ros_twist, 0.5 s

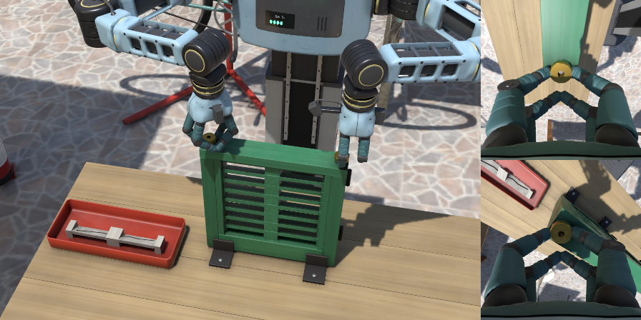R 446 -122 1100, 0 0 -100, -59 80 0, 22, tips 17 -18 130, 19 19 131, -19 5 126, -19 -4 126. L 428 159 1100, 0 0 -100, -100 -5 0, 22, tips 20 19 130, 19 -19 131, -19 -5 126, -19 5 126. Base. Camera 1379 158 1987, -70 -17 -69, -22 98 -2

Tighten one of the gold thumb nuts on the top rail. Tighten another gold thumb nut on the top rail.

right_twist: {linear: {x: 0.004, y: -0.008, z: 0.000}, angular: {x: 0.00, y: 0.00, z: -0.52}}
right_gripper: {position: 0.007}
right_thumb: {thumb_x: 0.000, thumb_y: 0.000, thumb_z: 0.000}
right_index: {index_x: 0.000, index_y: 0.000, index_z: 0.000}
right_middle: {middle_x: 0.000, middle_y: 0.000, middle_z: 0.000}
right_ring: {ring_x: 0.000, ring_y: 0.000, ring_z: 0.000}
left_twist: {linear: {x: 0.009, y: 0.000, z: 0.000}, angular: {x: -0.01, y: -0.01, z: -0.47}}
left_gripper: {position: 0.007}
left_thumb: {thumb_x: -0.002, thumb_y: 0.000, thumb_z: 0.002}
left_index: {index_x: 0.002, index_y: 0.001, index_z: -0.003}
left_middle: {middle_x: 0.000, middle_y: 0.000, middle_z: 0.000}
left_ring: {ring_x: 0.000, ring_y: 0.000, ring_z: 0.000}
cmd_vel: {linear: {x: 0.000, y: 0.000}, angular: {z: 0.000}}
